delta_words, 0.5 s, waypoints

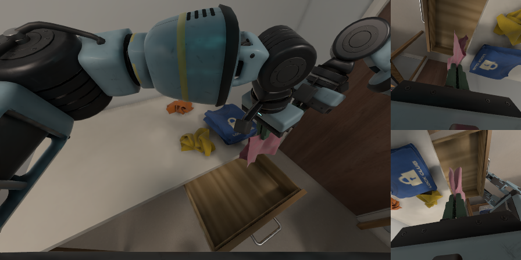R 260 263 280, -31 94 -14, 45 1 -89, 4. L 185 263 240, 30 94 15, -46 1 89, 3. Base. Head 0 46. Camera 1293, 0 72 70, 100 0 0

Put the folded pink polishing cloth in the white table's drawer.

R right 5 down 184 away 52 tipaway 4 cw 1 tipleft 2 open 2 L right 5 down 184 away 49 tipaway 4 ccw 1 tipleft 2 open 2 B500500500 E500500
